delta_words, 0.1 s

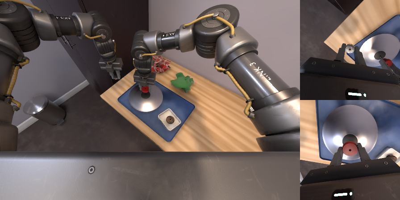R -27 536 410, 0 100 1, 98 0 -21, 44. L -206 502 476, 0 100 0, 100 0 -6, 27. Base. Head 0 58. Camera 627, 0 85 52, 100 0 0

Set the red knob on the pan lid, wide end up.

R left 1 down 2 close 10 L right 0 close 26 B500500500
